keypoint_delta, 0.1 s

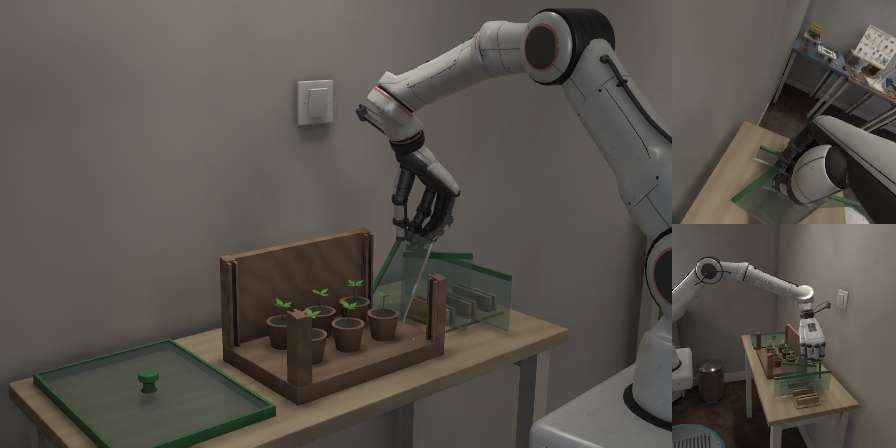R 143 413 1583, -26 97 4, 84 20 50, 0, tips 22 57 176, 30 79 179, 5 77 178, -18 76 173, -39 77 155. Base. Camera 575, 0 24 97, 100 0 0

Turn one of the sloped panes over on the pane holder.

Rt503528488i499483493m500494497r501496498l500500500 B500500500
